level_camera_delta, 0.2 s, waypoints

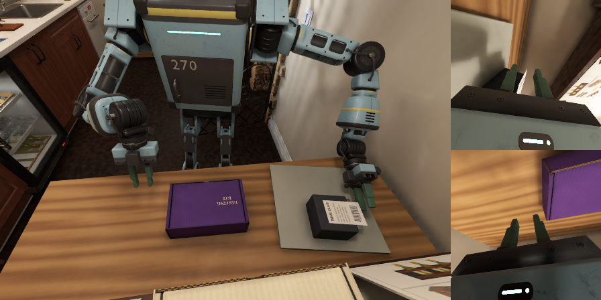R -235 516 334, 3 91 -41, 99 1 11, 30. L 461 582 300, -6 23 -97, 0 -97 -23, 34. Base. Camera 1495, 2 74 67, 100 -2 0

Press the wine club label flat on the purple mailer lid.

R501500500500500500500 L485505500502500500500 B500500500
